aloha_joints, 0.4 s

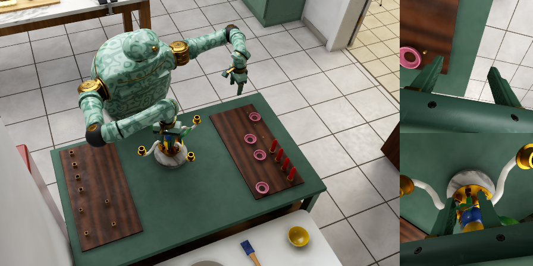R joints 120 26 -77 95 -128 137 65, 516 -105 188, 0 -1 -100, -70 -72 1, 34. L joints 114 87 -78 125 -128 135 -116, 394 398 123, 0 0 -100, -96 27 0, 70. Torso joints 177. Base. Camera 1358 -664 1509, -47 41 -78, 62 79 4
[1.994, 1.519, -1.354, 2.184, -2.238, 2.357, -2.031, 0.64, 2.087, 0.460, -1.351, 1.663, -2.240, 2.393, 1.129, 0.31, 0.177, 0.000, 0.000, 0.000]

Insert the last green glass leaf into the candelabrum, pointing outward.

[1.994, 1.519, -1.354, 2.184, -2.238, 2.358, -2.031, 0.64, 2.066, 0.464, -1.352, 1.680, -2.249, 2.378, 1.144, 0.23, 0.177, 0.000, 0.000, 0.000]
